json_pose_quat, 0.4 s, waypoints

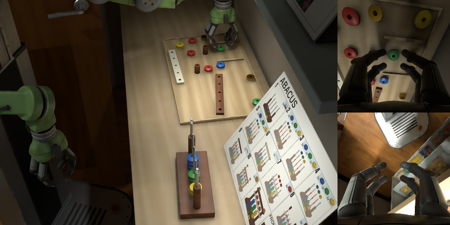R 168 -184 65, 0 0 -100, 46 89 0, 30, tips 18 -23 146, 18 23 147, -18 23 147, -18 -23 147. L 461 587 48, 0 0 -100, 87 49 0, 33, tips 19 24 146, 18 -25 147, -18 -25 147, -18 25 146. Base. Camera 721 -855 982, -24 71 -66, 96 29 -4
{"right": {"position": [0.168, -0.184, 0.065], "rotation": [0.000, 0.235, 0.972, -0.001], "gripper": 0.030, "thumb": [0.018, -0.023, 0.146], "index": [0.018, 0.023, 0.147], "middle": [-0.018, 0.023, 0.147], "ring": [-0.018, -0.023, 0.147]}, "left": {"position": [0.461, 0.587, 0.048], "rotation": [0.001, -0.505, -0.863, 0.001], "gripper": 0.033, "thumb": [0.019, 0.024, 0.146], "index": [0.018, -0.025, 0.147], "middle": [-0.018, -0.025, 0.147], "ring": [-0.018, 0.025, 0.146]}, "base": [0.000, 0.000, 0.000]}

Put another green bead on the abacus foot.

{"right": {"position": [0.168, -0.185, 0.065], "rotation": [0.001, 0.229, 0.974, 0.000], "thumb": [0.018, -0.023, 0.147]}, "left": {"position": [0.461, 0.587, 0.020], "gripper": 0.006, "thumb": [0.019, 0.010, 0.145], "index": [0.018, -0.007, 0.144], "middle": [-0.018, -0.007, 0.144], "ring": [-0.018, 0.007, 0.144]}}
